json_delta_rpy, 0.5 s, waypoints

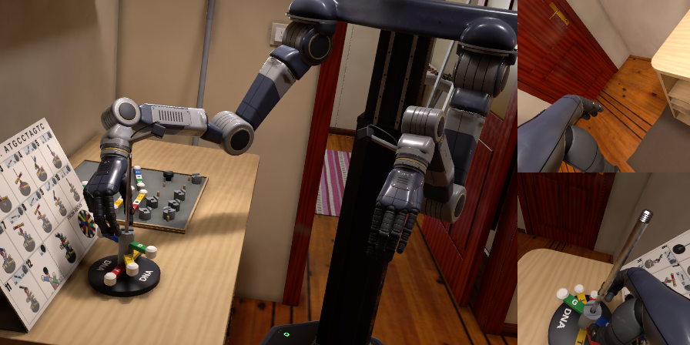R 599 -376 873, -2 32 -95, 100 10 1, 42, tips 15 18 124, 24 75 125, 7 75 125, -10 41 65, -21 39 59. L 472 126 951, 0 0 -100, -100 0 0, 96, tips 15 12 123, 21 -106 124, 4 -106 125, -13 -107 122, -28 -104 102. Base. Camera 1460 254 1417, -87 -35 -35, -41 90 12

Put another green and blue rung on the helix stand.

{"right": {"position": {"x": -8.6, "y": -44.5, "z": 187.5}, "rotation": {"roll": -2.1, "pitch": -0.1, "yaw": -8.3}, "grip": 0.38, "thumb": {"thumb_x": 0.1, "thumb_y": 4.5, "thumb_z": 0.0}, "index": {"index_x": 0.0, "index_y": -2.0, "index_z": 0.0}, "middle": {"middle_x": 0.0, "middle_y": -3.1, "middle_z": 0.0}, "ring": {"ring_x": 0.0, "ring_y": -0.5, "ring_z": 0.5}, "little": {"little_x": -0.3, "little_y": 0.1, "little_z": 0.3}}, "left": {"position": {"x": 0.0, "y": -0.4, "z": 0.0}, "rotation": {"roll": 0.0, "pitch": -0.1, "yaw": 0.0}}}
